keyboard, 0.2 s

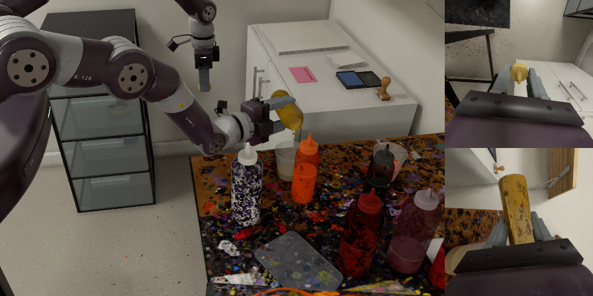R 154 545 877, 84 4 54, -3 -99 12, 49. L -56 613 1143, 1 100 0, -5 0 100, 37. Camera 683, 0 60 80, 100 0 0

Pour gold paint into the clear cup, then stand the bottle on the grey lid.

R> f6 k8 l2 x9 L> x10
